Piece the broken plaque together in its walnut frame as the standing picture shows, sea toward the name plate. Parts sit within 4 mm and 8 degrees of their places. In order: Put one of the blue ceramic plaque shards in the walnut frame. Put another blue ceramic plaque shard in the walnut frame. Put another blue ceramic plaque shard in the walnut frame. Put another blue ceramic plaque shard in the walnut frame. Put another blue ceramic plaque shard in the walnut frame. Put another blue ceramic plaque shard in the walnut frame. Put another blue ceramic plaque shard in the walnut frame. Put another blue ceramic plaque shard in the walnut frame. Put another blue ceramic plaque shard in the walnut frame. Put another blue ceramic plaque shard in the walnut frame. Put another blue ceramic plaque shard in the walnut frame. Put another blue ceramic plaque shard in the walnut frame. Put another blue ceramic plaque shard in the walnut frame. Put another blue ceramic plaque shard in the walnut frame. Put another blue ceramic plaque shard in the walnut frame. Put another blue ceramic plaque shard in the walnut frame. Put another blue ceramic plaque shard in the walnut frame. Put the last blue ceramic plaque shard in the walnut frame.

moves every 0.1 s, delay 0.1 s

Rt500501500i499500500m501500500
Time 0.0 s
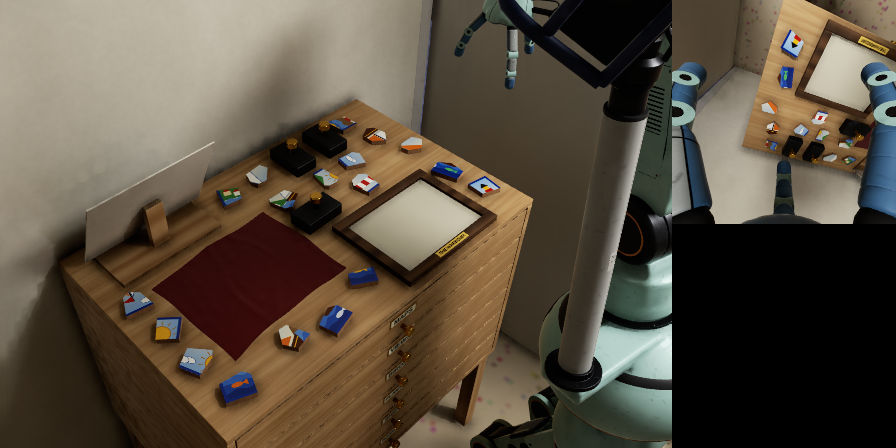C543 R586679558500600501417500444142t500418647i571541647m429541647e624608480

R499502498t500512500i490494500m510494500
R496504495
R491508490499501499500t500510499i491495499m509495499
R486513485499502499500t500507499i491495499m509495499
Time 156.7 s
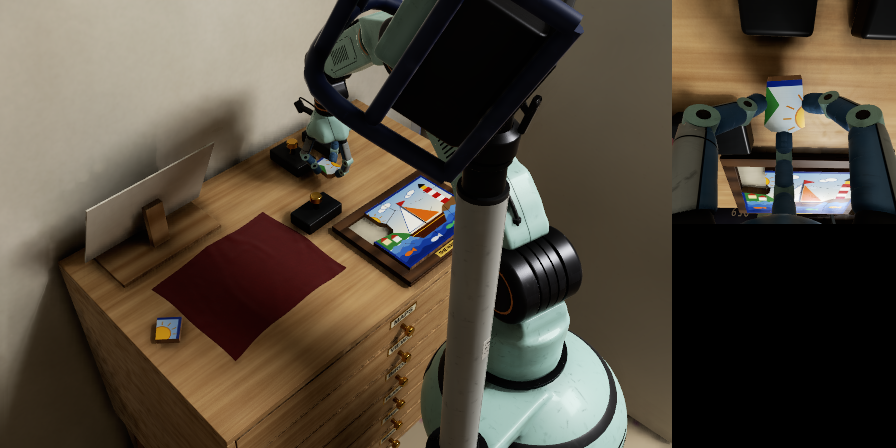C543 R503741554500600501595500531038t500474647i524514646m477513646e537634490

R521489464499465500500
R523496459499460500500
R525499458499458500500
R525500458499458500500
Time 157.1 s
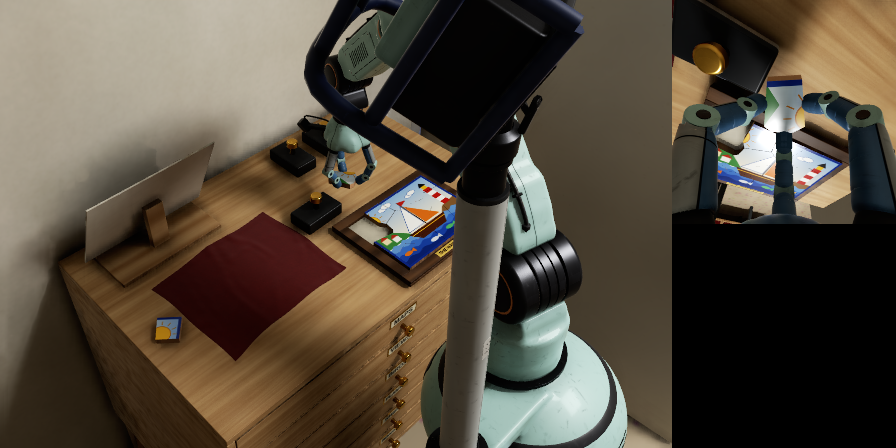C543 R513737537500600500565500576038t500474647i524514646m477513646e543621479

R525504458499458500500
R524508459499460500500
R521512464499464500500
R517514471500471499500
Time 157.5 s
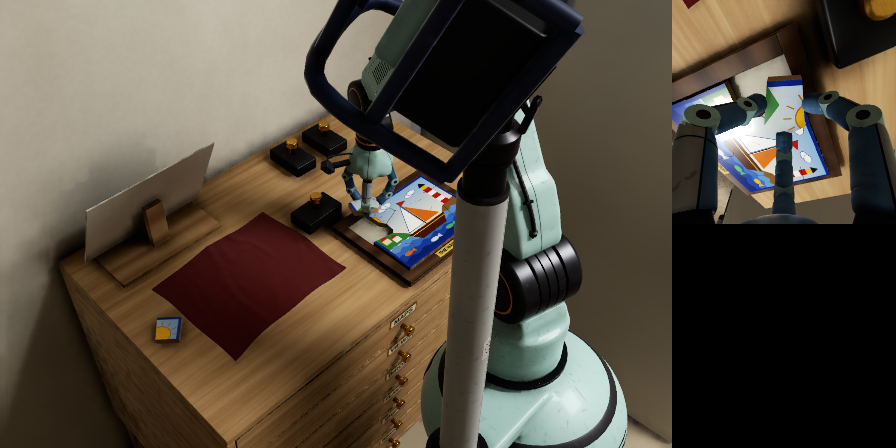C543 R523740519499600500508500600038t500474647i524514646m477513646e549612469

R511512482500481499500
R506509490499490500500
R502505496
hold
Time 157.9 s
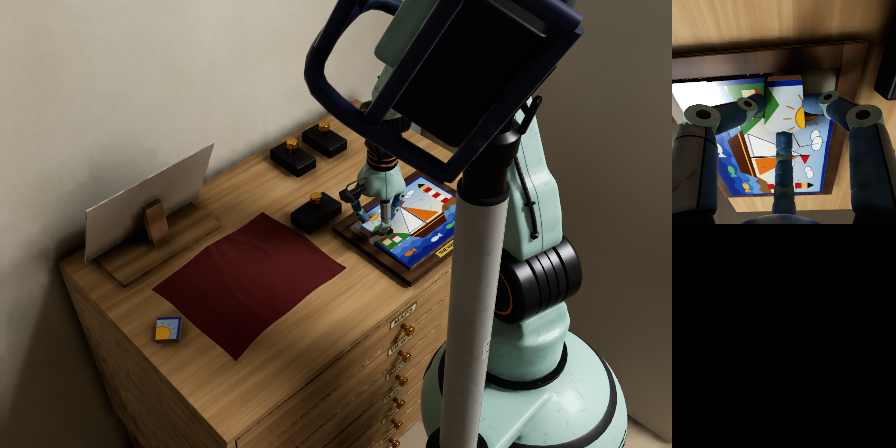C543 R527745512500600500483500599038t500474647i524514646m477513646e550611467

hold
R500502500
R499504499
R499506499
R501506500
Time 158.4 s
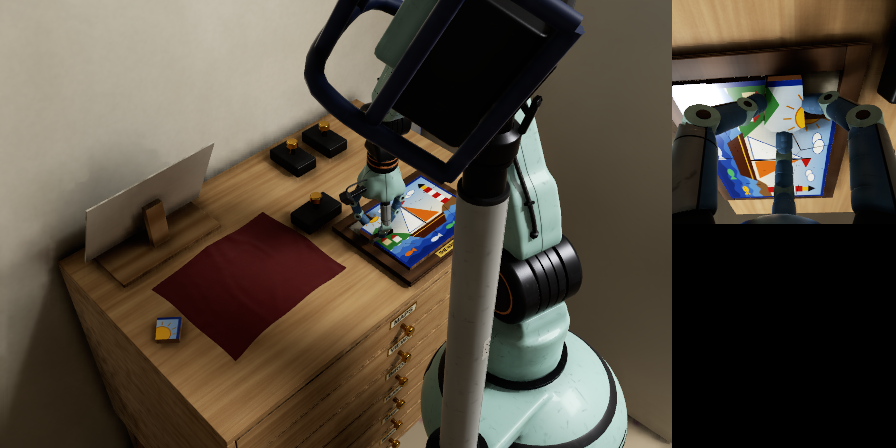C543 R527746512500600500483500599038t500474647i524514646m477513646e550612468

R504504501
R506501501
R505500500
Rt500504498i495496498m504498498
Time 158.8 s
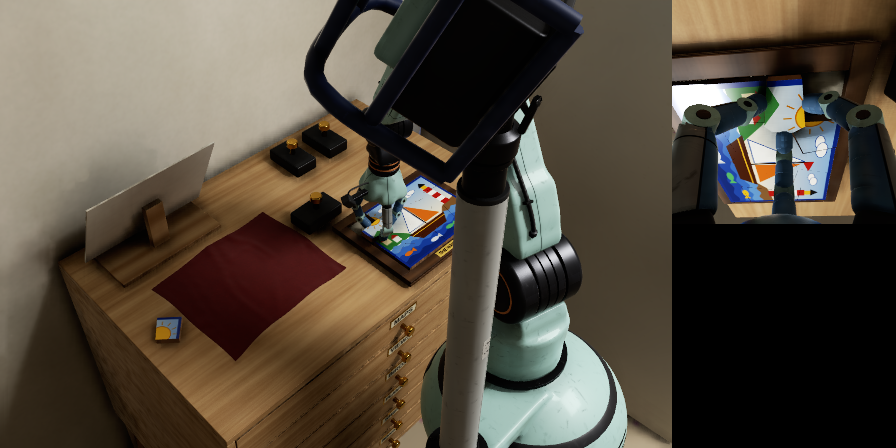C543 R529748512500600500483500599038t500474647i524514646m477513646e550612470

Rt500501500i498499500m501499500
Rt500499500i501500500m499500500
Rt500497500i503502500m497502500
Rt500496500i503502500m496502500
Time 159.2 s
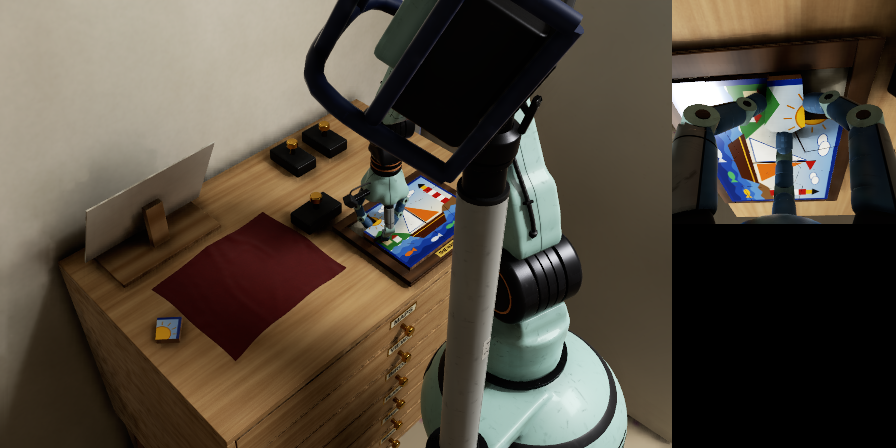C543 R529748512500600500483500599039t500473647i525514647m477514646e550612469

hold
Ri501500500
hold
hold
Rm499501500
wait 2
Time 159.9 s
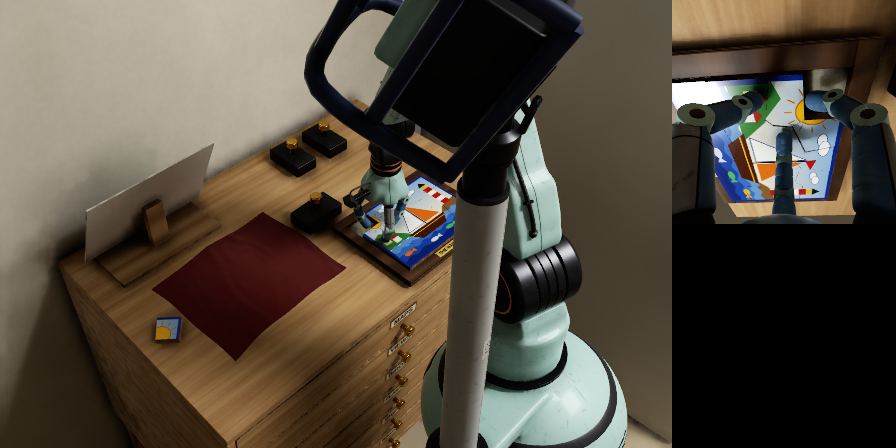C543 R529748512500600500483500599047t500469647i527516647m473516646e550612469

R500498500t500492500i506504500m493504501
R499496500
R494493497500501500500m495502500
R488492493500504500500
R478493487500507500500
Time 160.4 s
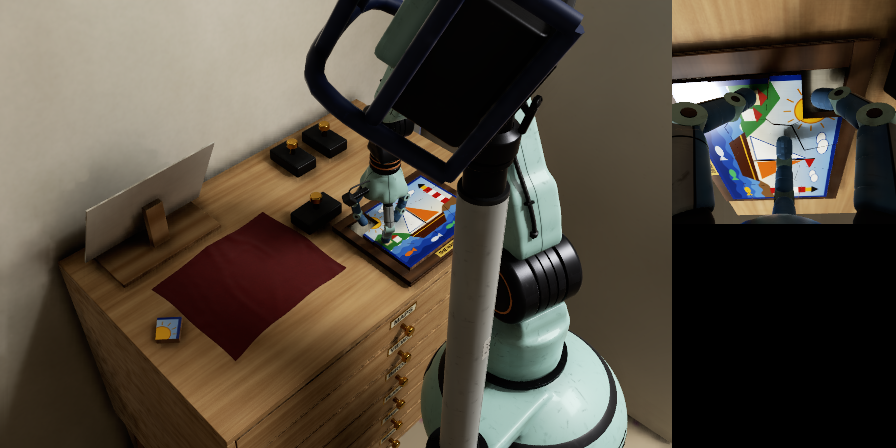C543 R528746511500600500484500599060t500462647i533519647m467519647e550611468

R468494480500510500500
R460497475500513500500
R456499473500515500500
R455500473500515500500
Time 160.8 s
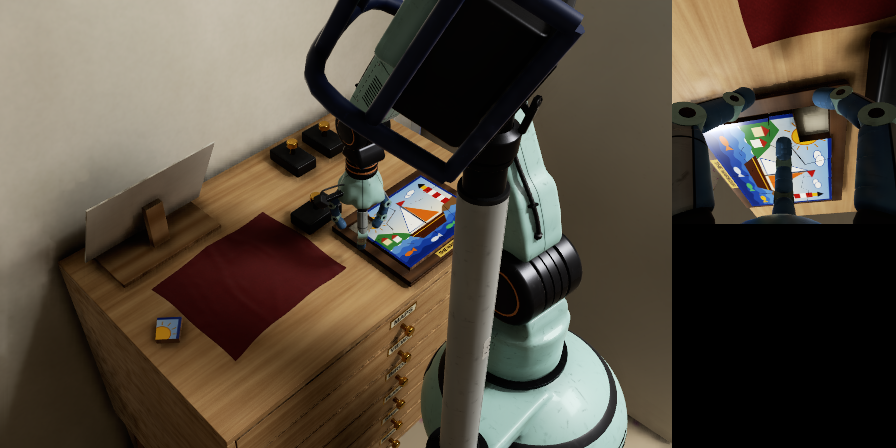C543 R515743503500600500499500600061t500461647i533519647m467519646e545610463

R454500472500515500500
R454500471500515501500
R453501471500515501500
R454501472499515501500
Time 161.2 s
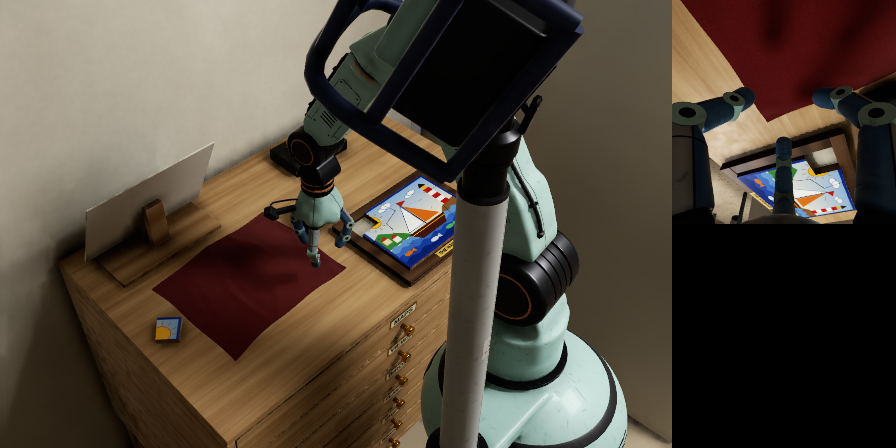C543 R495743491501600501522499598061t500461647i533519647m467519646e536612458

R454501472499515501500
R454500472500515500500
R454500472500515500500
R454500472500515501500
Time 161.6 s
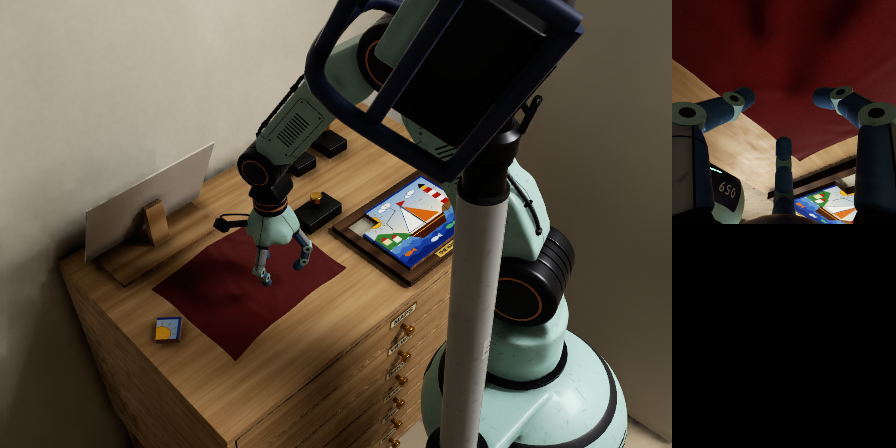C543 R474743479501600501543499590061t500461647i533519647m467519646e526616453

R454500472500516501500
R453501472500516501500
R454501472499515501500
R455502472499515501500
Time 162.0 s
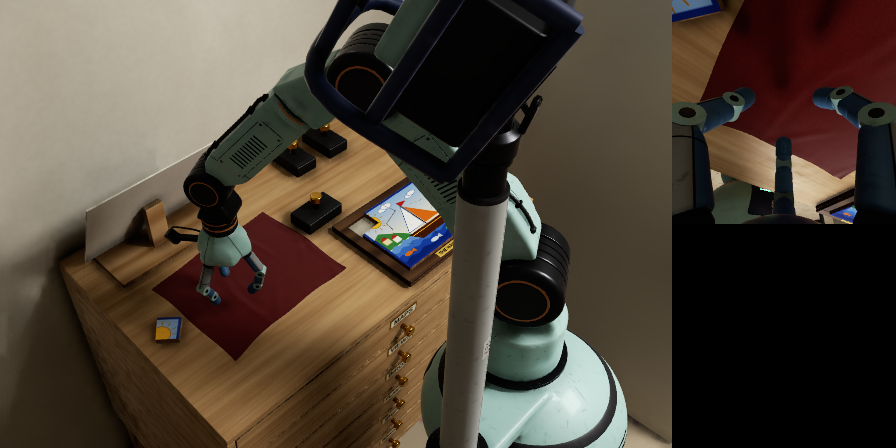C543 R454743466501600501563499577061t500461647i533519647m467519646e515622448

R455503473500514501500
R461505476500512501500
R469506481500510501500
R480505488500507500500
